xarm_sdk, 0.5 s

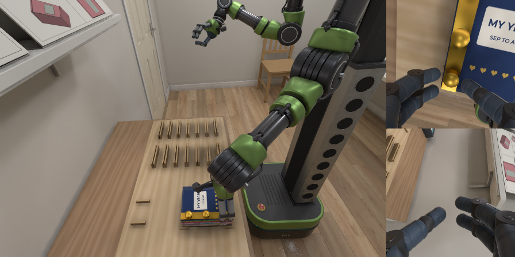R 500 -193 1215, 70 68 -21, 15 15 98, 11, tips 0 -14 145, 12 14 147, -12 14 147. L 452 487 889, -2 13 -99, 9 -99 -13, 25, tips 0 22 146, 12 -20 147, -12 -21 147. Base. Camera 505 800 1452, 4 -79 -62, -100 0 -7
right.set_servo_cartesian([500.5, -192.9, 1215.3, 102.2, 0.0, 134.2])
right.set_gripper_position(73)
right.move_thumb(0.0, -14.1, 145.0)
right.move_index(11.5, 14.1, 147.1)
right.move_middle(-11.5, 13.5, 146.7)
left.set_servo_cartesian([452.4, 486.6, 889.1, -172.5, 0.2, 5.2])
left.set_gripper_position(169)
left.move_thumb(0.0, 21.6, 145.9)
left.move_index(11.5, -20.4, 146.8)
left.move_middle(-11.5, -20.9, 146.5)
base.move(0.0, 0.0, 0.0)

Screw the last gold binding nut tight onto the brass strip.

right.set_servo_cartesian([500.6, -193.0, 1215.2, 102.2, -0.1, 134.2])
right.move_thumb(0.0, -14.2, 145.0)
right.move_index(11.5, 13.9, 147.1)
right.move_middle(-11.5, 13.0, 147.0)
left.set_servo_cartesian([454.9, 488.2, 887.1, -172.8, 0.0, 80.6])
left.set_gripper_position(172)
left.move_thumb(0.0, 21.3, 145.8)
left.move_index(11.5, -20.3, 146.9)
left.move_middle(-11.5, -21.8, 146.8)
base.move(-0.1, -0.1, 0.0)
